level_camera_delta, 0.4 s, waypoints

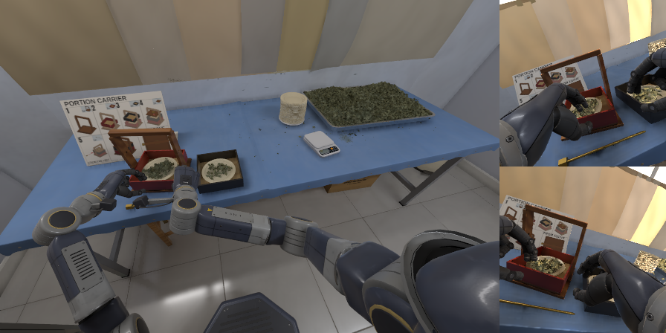R -252 496 387, -42 80 43, 3 -46 89, 28, tips 15 25 125, 24 68 125, 6 68 125, -10 41 66, -21 39 59. L -378 494 373, 30 81 49, 19 46 -87, 28, tips 15 -25 124, 24 -68 125, 6 -68 126, -10 -40 66, -22 -39 60. Base. Head -12 47. Camera 1382, 0 73 68, 100 0 0

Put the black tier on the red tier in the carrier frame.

R643505544500491499500t500500500i500500500m500500500r500500500l500500500 L644505534501492498500t500500500i500500500m500500500r500500500l500500500 B500500500
